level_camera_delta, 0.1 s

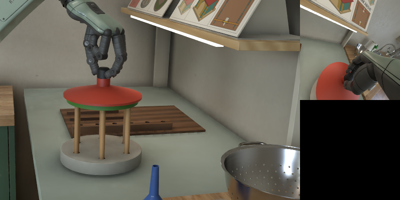R -100 206 1058, 0 100 1, 88 0 -47, 24, tips 20 36 148, 31 78 150, 8 79 150, -13 51 67. Base. Camera 436, 1 25 97, 100 -5 0

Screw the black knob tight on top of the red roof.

R499499499499522500501t500499500i500501500m500501500r500500500 B500500500
